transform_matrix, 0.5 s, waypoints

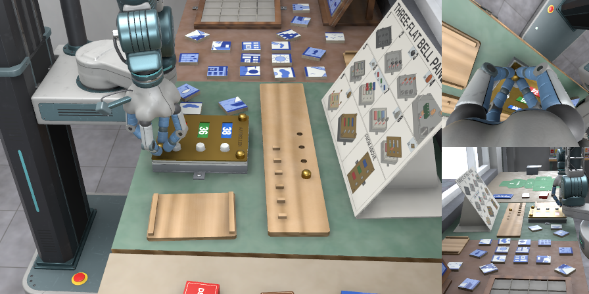R 248 -312 67, 2 9 -100, 16 98 9, 13, tips 0 -15 156, 16 0 157, 0 17 157, -17 0 157. Base. Camera 457 -1209 725, -7 80 -59, 100 7 -3
matrix: -0.987 0.162 0.023 0.248 0.163 0.983 0.087 -0.312 -0.008 0.090 -0.996 0.067; gripper: 0.013; thumb: 0.000 -0.015 0.156; index: 0.016 0.000 0.157; middle: 0.000 0.017 0.157; ring: -0.017 0.000 0.157
base: 0.000 0.000 0.000

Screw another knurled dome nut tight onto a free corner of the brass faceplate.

matrix: -0.987 0.160 0.014 0.245 0.161 0.982 0.095 -0.310 0.001 0.096 -0.995 0.065; gripper: 0.000; thumb: 0.000 -0.009 0.154; index: 0.005 0.000 0.151; middle: 0.000 0.005 0.151; ring: -0.005 0.000 0.151
